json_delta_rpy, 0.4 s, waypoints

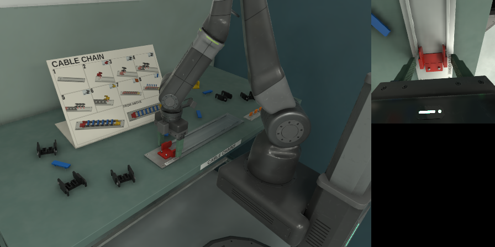R 334 193 28, 0 0 -100, -100 -10 0, 76. Base. Camera -262 686 593, 63 -59 -52, -65 -76 8

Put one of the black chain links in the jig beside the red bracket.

{"arm": {"position": {"x": 0.3, "y": 6.3, "z": 31.2}, "rotation": {"roll": -0.1, "pitch": 0.1, "yaw": 2.5}}, "base": {"forward": -0.2, "left": 0.1, "turn_left": 0.0}}
